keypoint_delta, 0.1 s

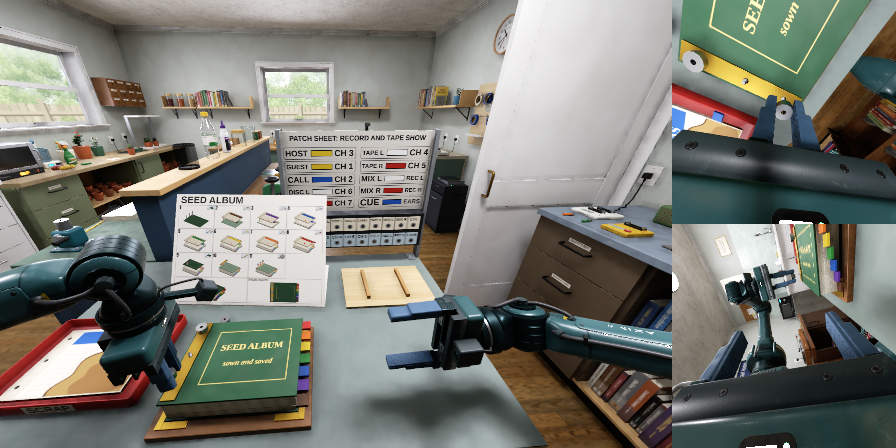R 94 321 253, -100 6 -8, 6 100 0, 96. L -264 373 231, 2 100 1, 31 0 -95, 19. Base. Camera 470, 0 43 90, 100 0 0

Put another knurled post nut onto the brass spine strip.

R500500500 L500510501499500504501500496 B500500500
